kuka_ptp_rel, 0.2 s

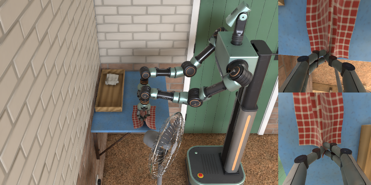R joints 40 -14 56 -10 -93 9, 622 -100 901, 6 4 -100, 100 -2 6, 0, tips 0 -7 146, 12 4 147, -12 6 147. L joints 39 -14 56 -10 -91 7, 625 103 899, 8 -3 -100, -100 1 -8, 0, tips 0 7 146, 12 -4 147, -12 -6 147. Torso joints 800. Base. Camera 640 1589 2322, 0 -78 -63, -100 0 -1

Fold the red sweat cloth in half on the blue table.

R: PTP_REL {A1 -0.06, A2 0.26, A3 4.71, A4 0.48, A5 -0.07, A6 -0.94}
L: PTP_REL {A1 0.44, A2 -0.10, A3 3.92, A4 1.17, A5 -0.28, A6 -0.48}
